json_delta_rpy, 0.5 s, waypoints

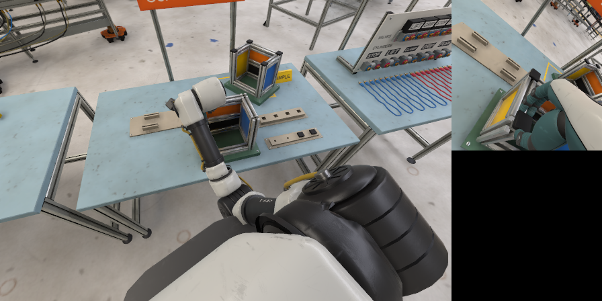R 493 -252 272, 0 0 -100, 94 -34 0, 27, tips 15 27 124, 24 68 126, 7 69 125, -10 43 56, -22 41 51. Base. Head -35 55. Camera 51 -44 766, 47 -33 -82, -57 -82 0

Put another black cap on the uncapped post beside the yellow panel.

{"arm": {"position": {"x": -0.8, "y": -0.2, "z": -9.0}, "rotation": {"roll": -1.3, "pitch": -1.9, "yaw": -1.1}, "grip": 0.12, "thumb": {"thumb_x": 1.3, "thumb_y": 13.3, "thumb_z": -3.4}, "index": {"index_x": -1.0, "index_y": -7.7, "index_z": -1.7}, "middle": {"middle_x": -0.3, "middle_y": -5.4, "middle_z": -1.6}, "ring": {"ring_x": -0.1, "ring_y": 0.3, "ring_z": -0.2}, "little": {"little_x": 0.4, "little_y": 0.0, "little_z": 0.0}}, "head": {"pan": 0.1, "tilt": 0.0}}
